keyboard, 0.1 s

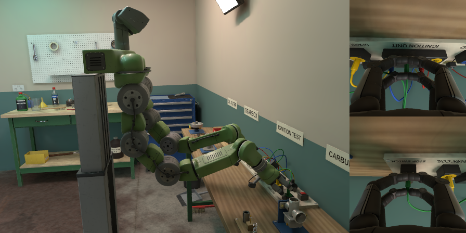R 431 533 1050, 69 72 2, -7 4 100, 0, tips 18 -3 130, 18 6 130, -18 9 130, -18 -9 130. L 408 532 1270, 64 77 5, -8 0 100, 0, tips 18 4 131, 18 -5 131, -18 -5 128, -18 5 128. Base. Camera 585, -1 20 98, 100 3 0

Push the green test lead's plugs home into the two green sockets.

L> f1
